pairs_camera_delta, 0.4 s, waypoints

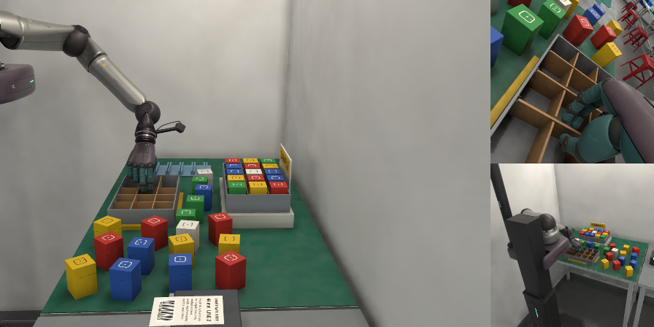R -283 75 1339, -2 97 24, 3 24 -97, 13, tips 15 33 124, 23 61 126, 6 60 125, -10 41 64, -22 40 57. Base. Camera 520, 3 -96 -29

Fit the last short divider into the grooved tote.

position x=-6 y=-59 z=+12 rotation rx=+0.8 ry=-12.6 rz=-3.6 grip=-1 thumb thumb_x=+0 thumb_y=-1 thumb_z=+0 index index_x=+0 index_y=+0 index_z=+0 middle middle_x=+0 middle_y=+0 middle_z=+0 ring ring_x=+0 ring_y=-1 ring_z=+2 little little_x=+1 little_y=+0 little_z=+2 | base forward=+0 left=+0 turn_left=+0.0
